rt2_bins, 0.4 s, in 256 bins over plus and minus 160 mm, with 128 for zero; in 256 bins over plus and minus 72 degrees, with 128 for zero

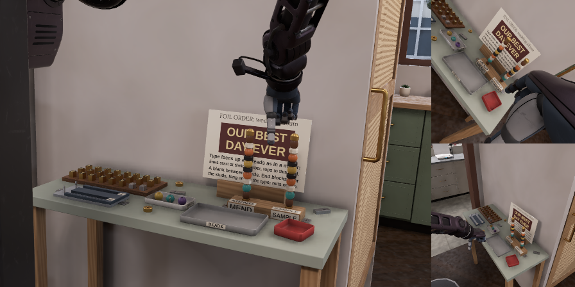R 294 -419 279, 0 1 -100, 100 0 0, 61, tips 13 -11 103, 13 89 104, 5 37 63, -9 33 58, -18 32 51. Base. Camera -655 -432 462, 97 12 -21, 14 -99 5

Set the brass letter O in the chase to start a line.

0 157 174 113 140 130 125 63 128 128 128 128 128 128 128 128 128 128 129 126 128 128 128 128 128 128
